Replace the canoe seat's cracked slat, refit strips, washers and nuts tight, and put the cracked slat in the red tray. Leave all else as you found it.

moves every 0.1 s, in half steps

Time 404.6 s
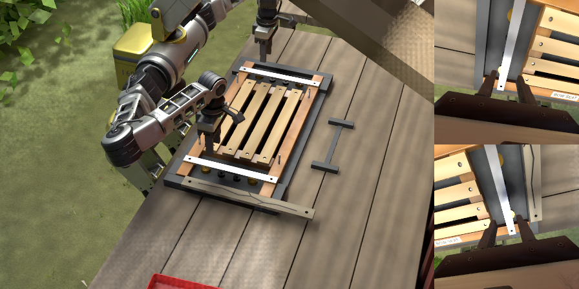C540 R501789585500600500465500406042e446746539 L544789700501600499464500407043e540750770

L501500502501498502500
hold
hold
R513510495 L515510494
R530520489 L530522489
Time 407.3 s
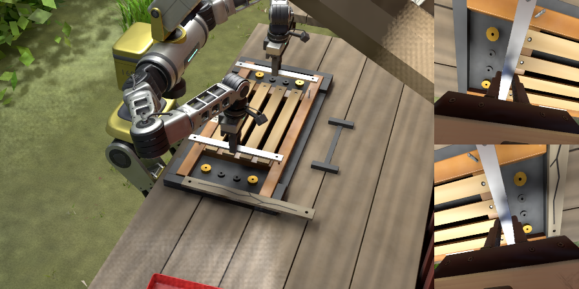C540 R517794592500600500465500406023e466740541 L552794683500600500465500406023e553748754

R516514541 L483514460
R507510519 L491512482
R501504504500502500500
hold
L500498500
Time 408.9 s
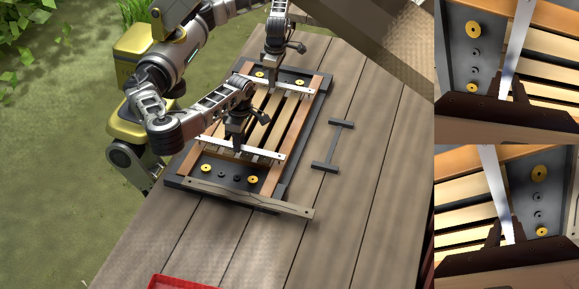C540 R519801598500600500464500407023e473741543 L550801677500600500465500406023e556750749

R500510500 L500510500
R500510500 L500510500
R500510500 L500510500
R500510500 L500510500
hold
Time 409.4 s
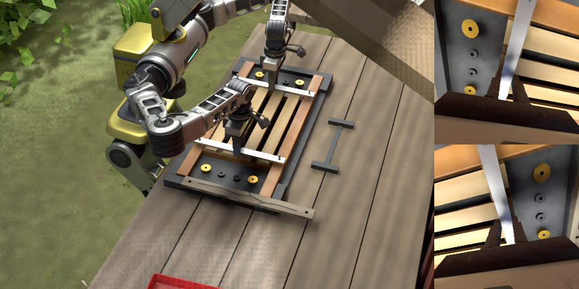C540 R519804598500600500464500407023e473743543 L550804677500600500465500406023e556752749

hold
hold
R500500500500500500517 L500500500500500500517
hold
hold
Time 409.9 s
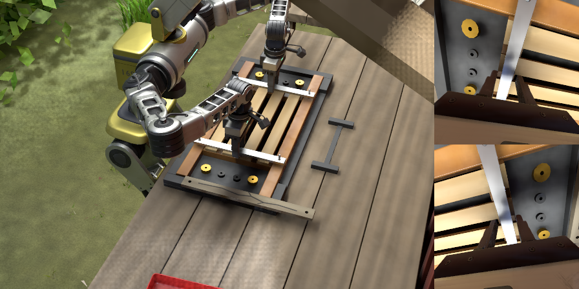C540 R519804598500600500464500407040e473743543 L550804677500600500465500406040e556752749

hold
R500492500e499490503 L501492502
R499480498e494484502 L501480502
R499472481 L510472515
R496474450 L529474538
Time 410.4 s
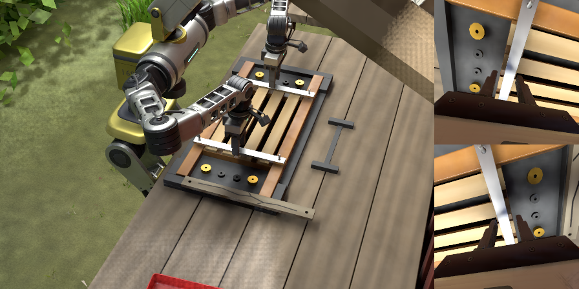C540 R519800595500600500464500407040e471741543 L551799680500600500465500406040e555750751

R495490425 L546490560
R493512409 L554512574
R494530421 L546530564502500499500
R496538456 L526538535
R500530483 L511532513
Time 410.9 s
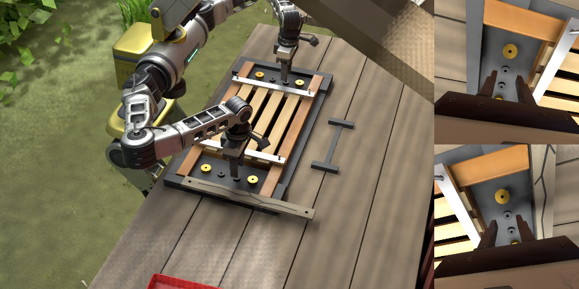C540 R517805577500600500464500407040e457748538 L562805694500600500465500406040e546755764

R500514496
L500502500
hold
hold
R500514500 L500514500
R498528501 L500528500
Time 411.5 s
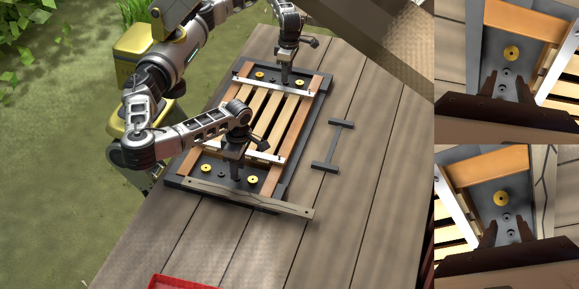C540 R518807577500600500464500407040e456749538 L562807694500600500465500406040e546756764

R498530501 L500530500
R500522500 L500522500
R500512500 L500512500
hold
R500500500
hold
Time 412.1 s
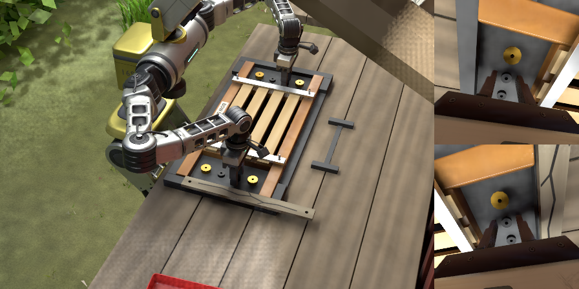C540 R517812577500600500464500407040e457751538 L562812694500600500465500406040e546757764

R500500500500500500460 L500500500500500500460
hold
hold
hold
R500498500 L500498500
R500484500 L500484500
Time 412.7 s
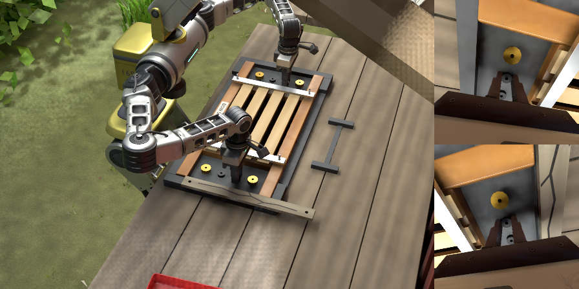C540 R517812577500600500464500407021e457751538 L562812694500600500465500406021e546757764

R503466501e501482502 L501466497e499482498
R515442505 L508442486e510470486
R534426511 L518426469
R565434520 L534434442
R593454531 L550454417
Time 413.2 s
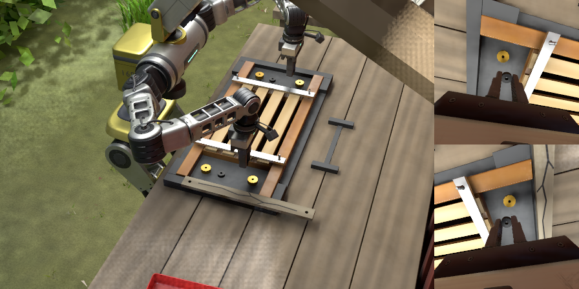C540 R525797579500600500464500407021e465744540 L566797687500600500465500406021e551750757

R605478535e602466538 L556478406
R600496533 L553496407
R573510524 L538510432
R545518513 L523518459
R521514505 L511514483
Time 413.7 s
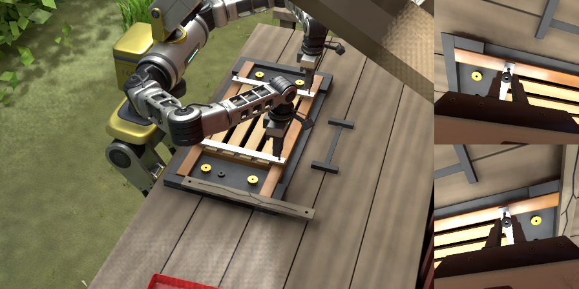C540 R548796587499600500464500407021e486740549 L578796667500600501465501406021e561748736

hold
hold
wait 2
R498502501
L500502500
R500506500 L500506500
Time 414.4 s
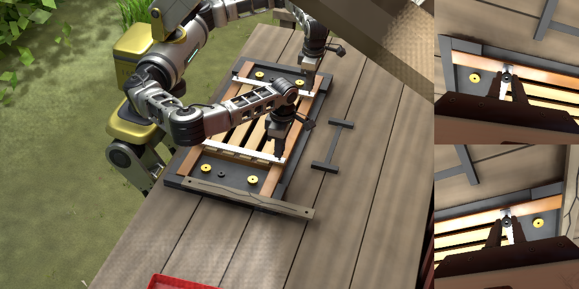C540 R548797587500600500464500407021e486740549 L579796666500600500465500406021e561749736

R500508500 L500510500
R500510500 L500510500
R500510500 L500510500
R500510500 L500510500
R500510500 L500510500
